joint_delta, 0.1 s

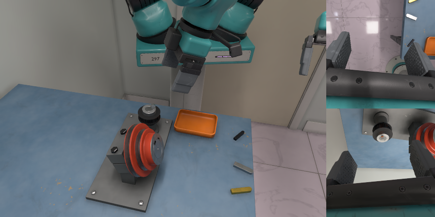R joints -14 36 98 135 -63 -57, 565 -130 180, 4 -34 -94, 99 14 0, 94. L joints -13 27 116 -57 18 -148, 661 159 231, 49 -15 -86, -44 -90 -9, 94. Camera 1033 -188 484, -75 5 -66, 6 100 0

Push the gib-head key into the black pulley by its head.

done
